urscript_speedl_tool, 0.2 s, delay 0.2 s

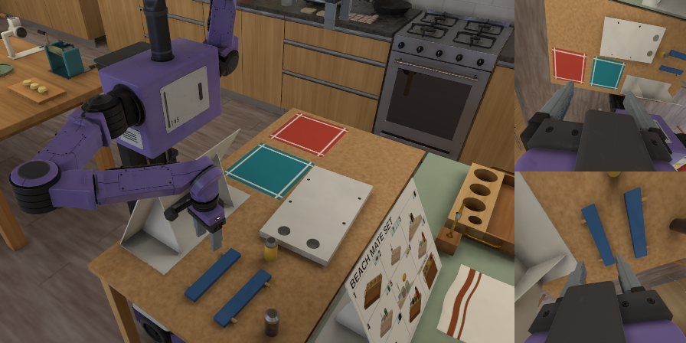R -123 768 704, 0 100 1, 68 1 -74, 56. L 235 356 1180, 0 100 0, -56 0 -83, 94. Base. Camera 1724, 0 61 79, 100 0 0

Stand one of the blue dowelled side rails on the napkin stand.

speedl(in_tool([-0.032, 0.007, 0.040, 0.00, 0.05, -0.16]), a=5) # right
rq_move(103) # right
speedl(in_tool([0.000, 0.000, 0.000, 0.00, 0.00, 0.00]), a=5) # left
rq_move(0) # left
set_base([0.000, 0.000, 0.00])
